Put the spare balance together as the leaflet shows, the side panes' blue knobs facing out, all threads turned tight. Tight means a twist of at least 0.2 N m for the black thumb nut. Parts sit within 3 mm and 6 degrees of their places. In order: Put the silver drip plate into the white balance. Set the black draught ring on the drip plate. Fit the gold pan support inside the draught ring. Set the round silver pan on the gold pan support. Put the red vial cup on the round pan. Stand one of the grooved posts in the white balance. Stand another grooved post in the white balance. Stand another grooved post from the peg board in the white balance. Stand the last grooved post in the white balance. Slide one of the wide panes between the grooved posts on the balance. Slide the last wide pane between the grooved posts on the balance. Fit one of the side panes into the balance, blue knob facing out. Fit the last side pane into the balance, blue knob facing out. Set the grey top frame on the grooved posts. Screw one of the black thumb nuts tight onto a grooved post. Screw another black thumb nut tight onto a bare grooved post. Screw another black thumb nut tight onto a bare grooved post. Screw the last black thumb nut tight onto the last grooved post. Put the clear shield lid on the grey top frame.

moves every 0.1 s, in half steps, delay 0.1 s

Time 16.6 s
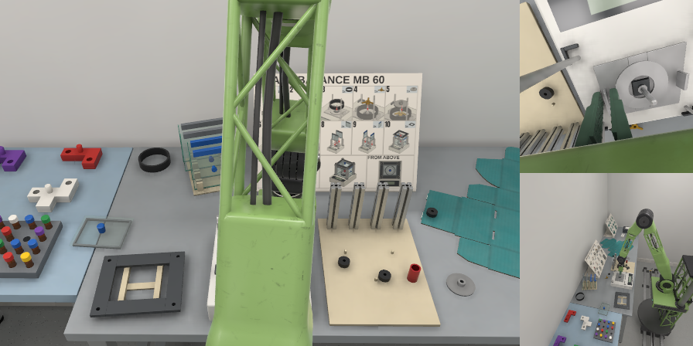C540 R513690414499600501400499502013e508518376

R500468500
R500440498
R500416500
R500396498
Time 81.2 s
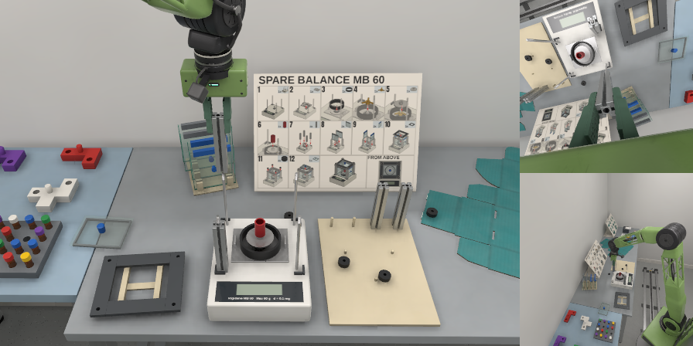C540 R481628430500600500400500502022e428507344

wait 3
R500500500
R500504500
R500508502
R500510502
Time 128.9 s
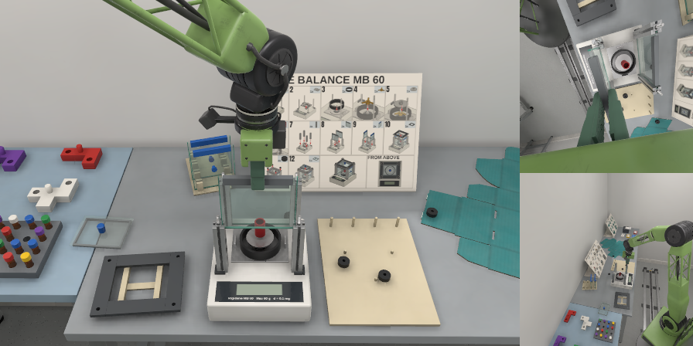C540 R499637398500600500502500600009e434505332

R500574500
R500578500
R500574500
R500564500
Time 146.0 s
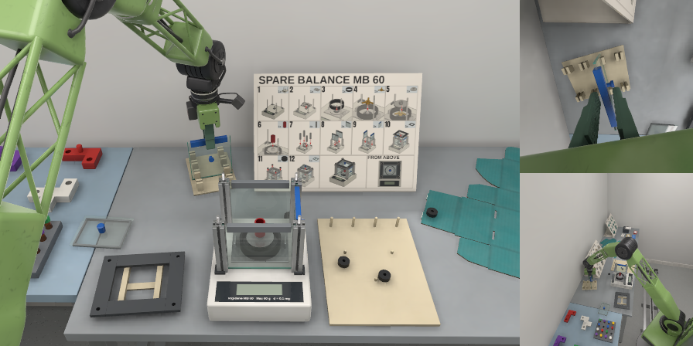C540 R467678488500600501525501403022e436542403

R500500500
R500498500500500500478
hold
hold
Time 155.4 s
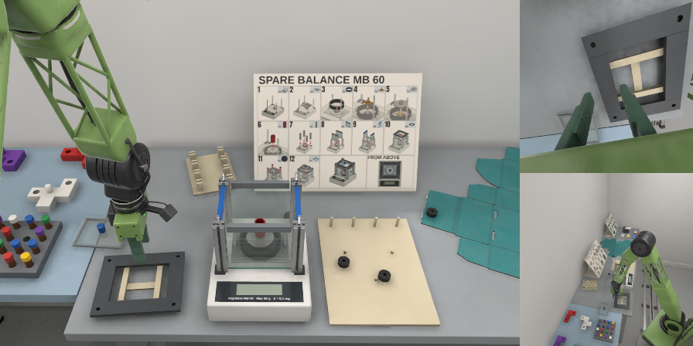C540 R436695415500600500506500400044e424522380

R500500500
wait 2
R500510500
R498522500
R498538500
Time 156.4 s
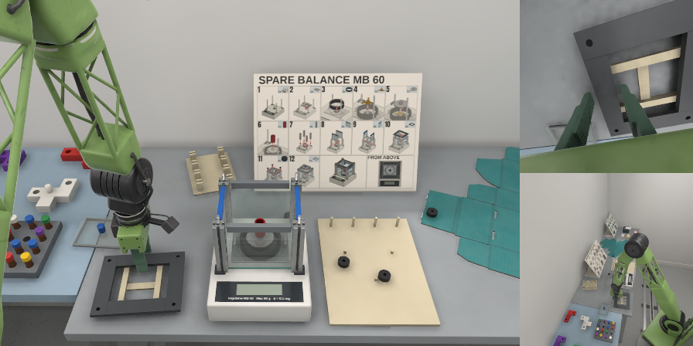C540 R435704415500600500506500400044e426528389

hold
hold
R500500500500500500477
hold
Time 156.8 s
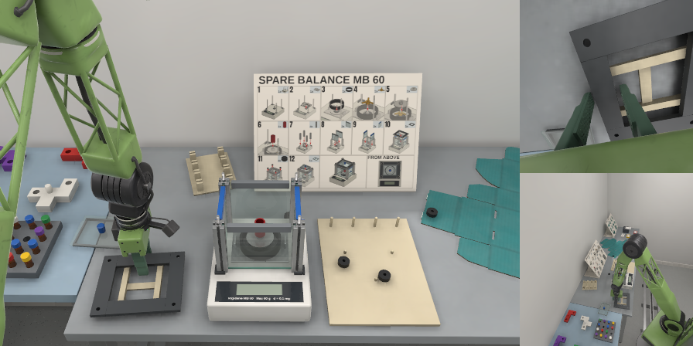C540 R435705414500600500506500400044e427529390

hold
hold
hold
hold
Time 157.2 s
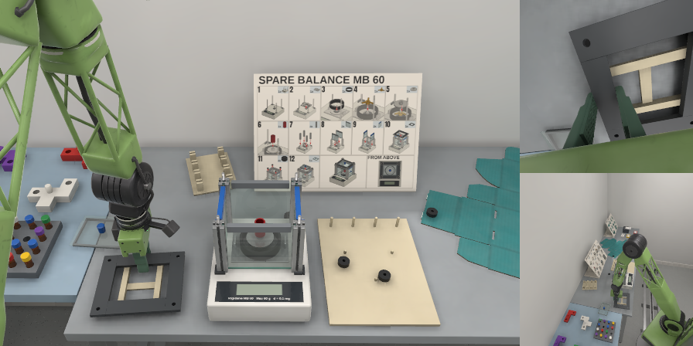C540 R435706414500600500506500400031e427529390

hold
hold
R500486500
R500472500
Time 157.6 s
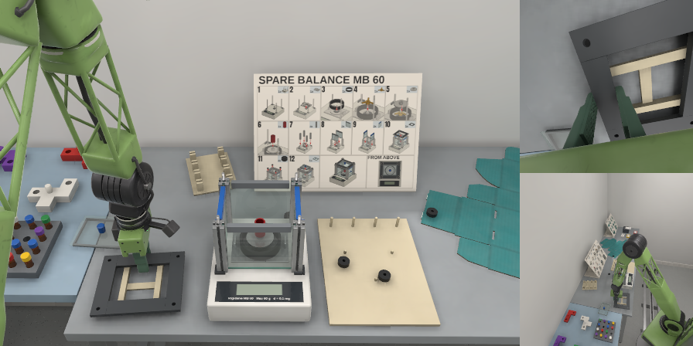C540 R435705414500600500506500400031e427529390

R500446498
R500426500
R500404500498502500500
R500394500
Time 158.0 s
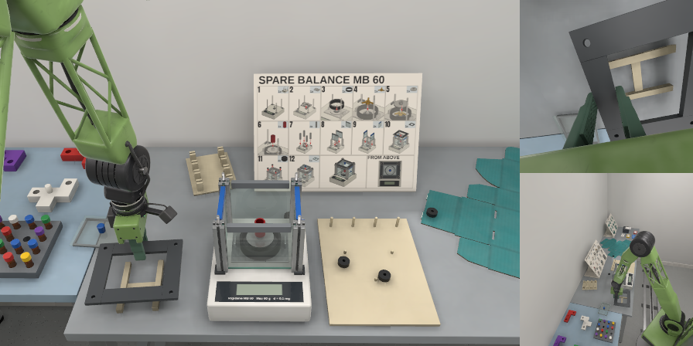C540 R435690414500600500505500400031e422519375

R500390500500502500500
R500388500500502500500
R506390501
R518392505498502500500
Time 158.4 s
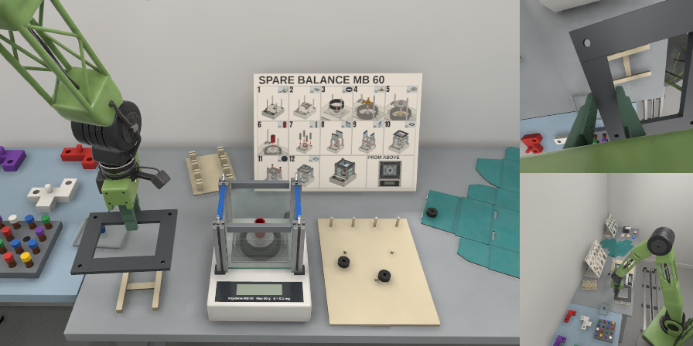C540 R436667414500600500504500400031e415508352

R539404508500504500500
R561418513500504500500
R584444518
R600468522498502500500
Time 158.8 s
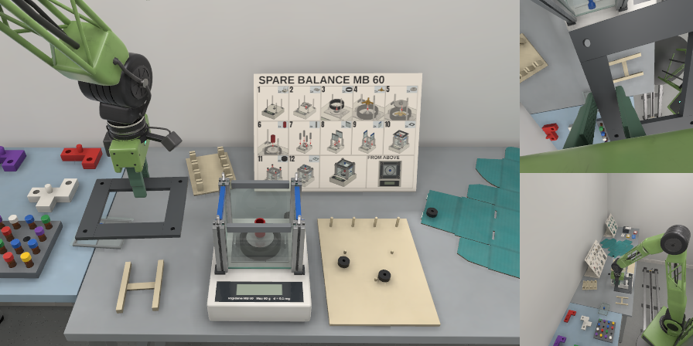C540 R445650416500600501502501400031e414504342

R608490523498504500500
R608500523
R608504523
R610506524498502498500
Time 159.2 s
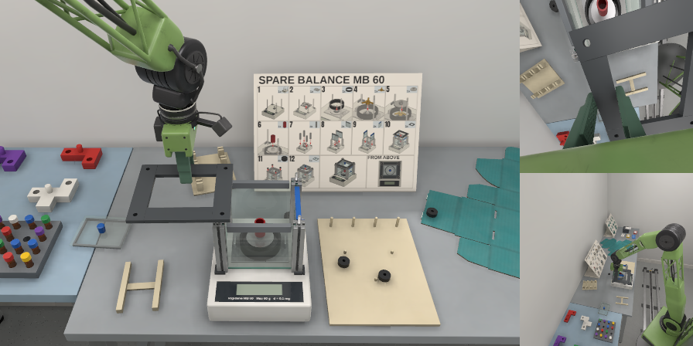C540 R467648422500600500500500400031e424507346

R608504521
R606504521500504500500
R600508520
R586512518
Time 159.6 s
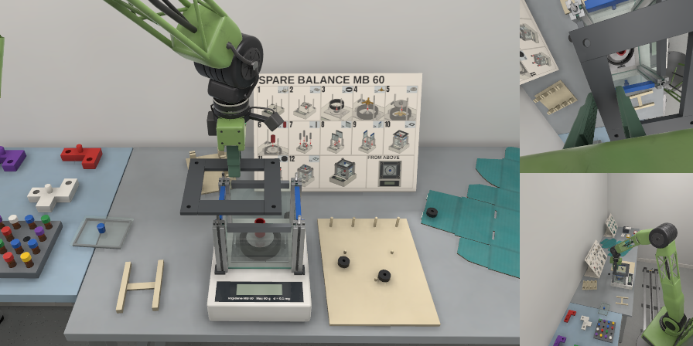C540 R493649427499600501498501400031e440513354

R553520514
R520524505498502498500
R502516500
hold
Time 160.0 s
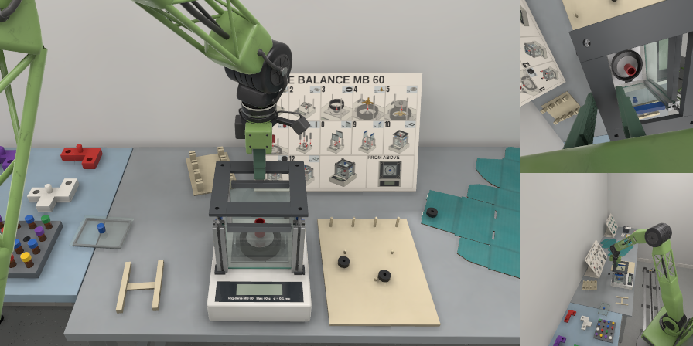C540 R500653429500600501497501400031e445516358

hold
R500498500
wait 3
R500500500
R500504500
R500508500
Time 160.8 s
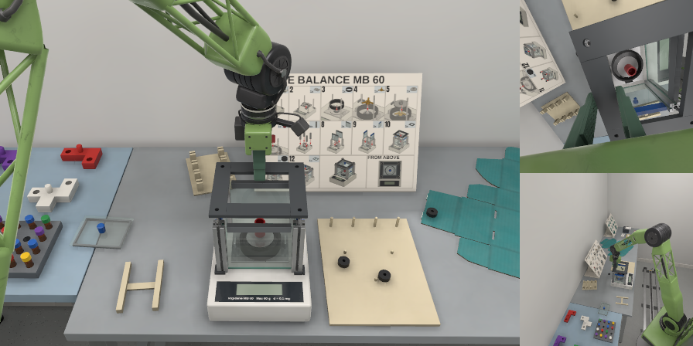C540 R500654429500600501497501400031e445517358

R500510500
R500510500
R500508498
R500508498
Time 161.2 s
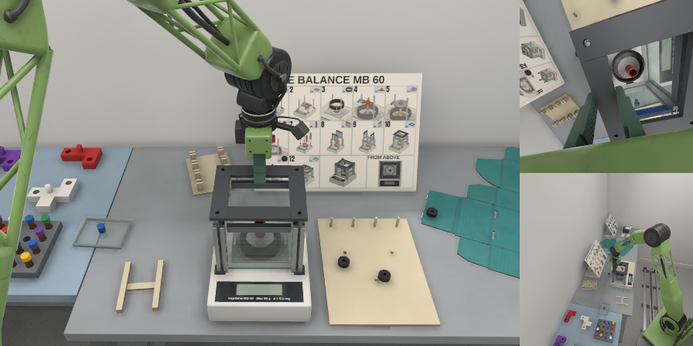C540 R500656429500600501497501400031e446517359

R500508498
R500510500
R500510500
R500510500
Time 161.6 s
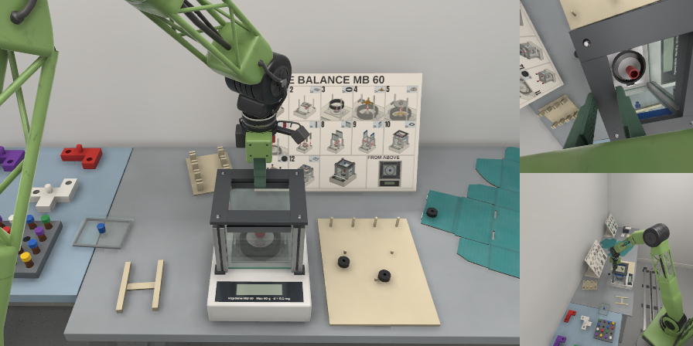C540 R500658429500600501497501400031e447518360

R500508500
R498506500
R498506500
R500504498
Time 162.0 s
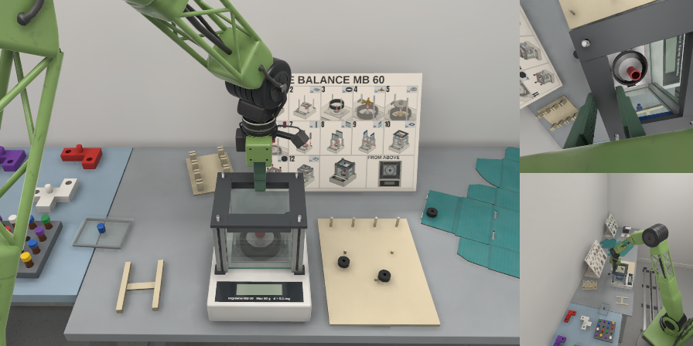C540 R500660429500600501497501400031e448519361

hold
hold
hold
hold
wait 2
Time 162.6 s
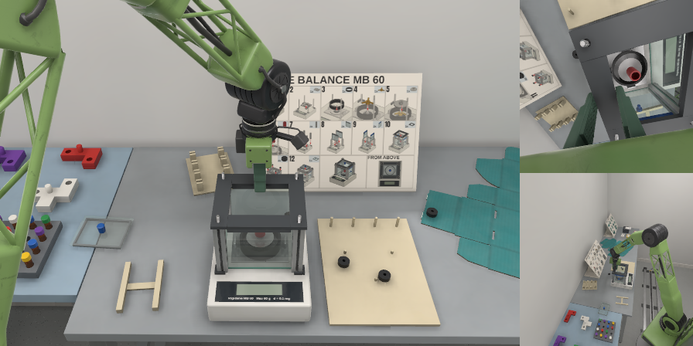C540 R500661429500600500497500400031e448519362

R500500500
hold
hold
R500498500
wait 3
R500500500500500500510
hold
hold
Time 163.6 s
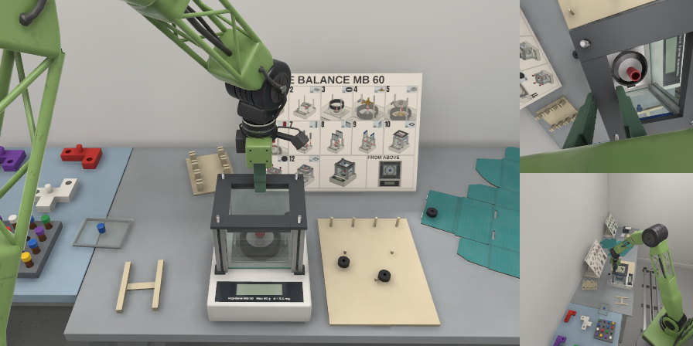C540 R500661429500600500497500400036e448519362

hold
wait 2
R500492500
R500480500
R502456502500498500500
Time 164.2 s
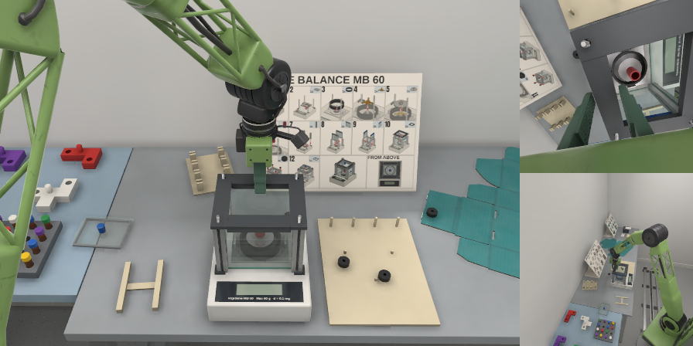C540 R500660429500600500497500400041e448519362

R509440509
R530452533500498500500
R553482556
R565512570500498502500
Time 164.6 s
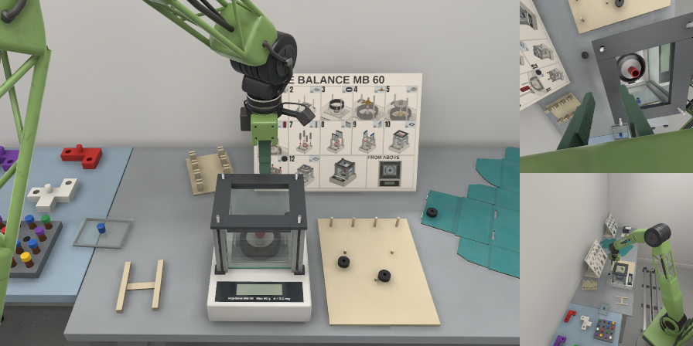C540 R504650434501600500499500400041e446517359

R563528566500498502496
R551554554500498500500
R537578538
R520582519
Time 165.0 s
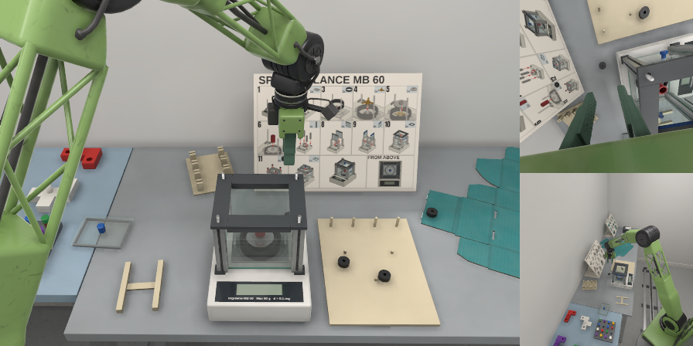C540 R517660447499600499500499400037e459530374

R507576507
R500554500
R500532500
R498514500
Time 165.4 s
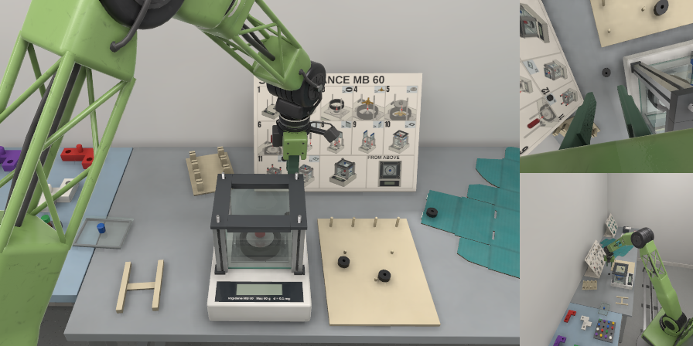C540 R518672448500600500500500400037e463534378

hold
R500500500
hold
hold
hold
